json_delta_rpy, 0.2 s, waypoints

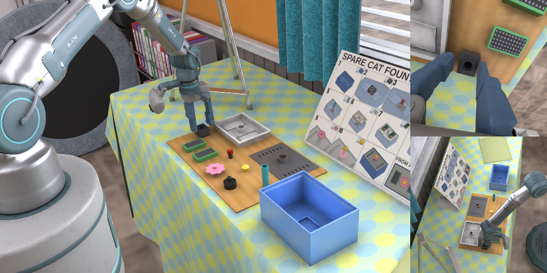R 583 345 41, -1 1 -100, -100 3 1, 46. Camera 42 -838 726, 38 79 -49, 86 -49 -13

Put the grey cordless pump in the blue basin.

{"arm": {"position": {"x": 0.0, "y": 0.0, "z": -14.0}, "rotation": {"roll": 0.1, "pitch": 0.1, "yaw": -0.7}}}
